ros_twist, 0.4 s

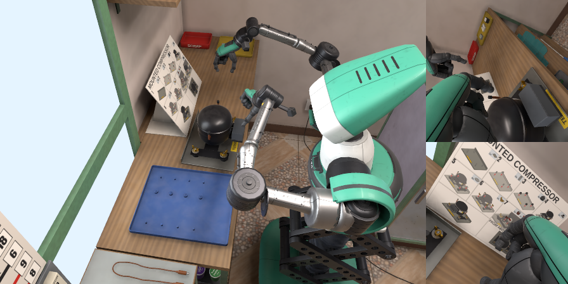R 486 -477 1039, -1 0 -100, 100 0 -1, 30, tips 15 16 125, 15 78 125, 6 44 74, -10 40 66, -21 39 59. L 375 -213 1029, 46 -4 -88, 5 100 -2, 72, tips 15 13 123, 15 -106 123, 6 -43 74, -10 -41 65, -21 -39 59. Base. Camera 374 719 1848, 9 -68 -73, -99 -14 0

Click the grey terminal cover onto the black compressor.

right_twist: {linear: {x: 0.000, y: 0.000, z: 0.000}, angular: {x: 0.00, y: 0.00, z: 0.00}}
right_gripper: {position: 0.031}
right_thumb: {thumb_x: 0.000, thumb_y: 0.000, thumb_z: 0.000}
right_index: {index_x: 0.000, index_y: 0.000, index_z: 0.000}
right_middle: {middle_x: 0.000, middle_y: 0.000, middle_z: 0.000}
right_ring: {ring_x: 0.000, ring_y: 0.000, ring_z: 0.000}
right_little: {little_x: 0.000, little_y: 0.000, little_z: 0.000}
left_twist: {linear: {x: 0.000, y: 0.006, z: 0.008}, angular: {x: 0.00, y: 0.00, z: 0.00}}
left_gripper: {position: 0.073}
left_thumb: {thumb_x: 0.000, thumb_y: 0.000, thumb_z: 0.000}
left_index: {index_x: 0.000, index_y: 0.000, index_z: 0.000}
left_middle: {middle_x: 0.000, middle_y: 0.000, middle_z: 0.000}
left_ring: {ring_x: 0.000, ring_y: 0.000, ring_z: 0.000}
left_little: {little_x: 0.000, little_y: 0.000, little_z: 0.000}
cmd_vel: {linear: {x: 0.000, y: 0.000}, angular: {z: 0.000}}
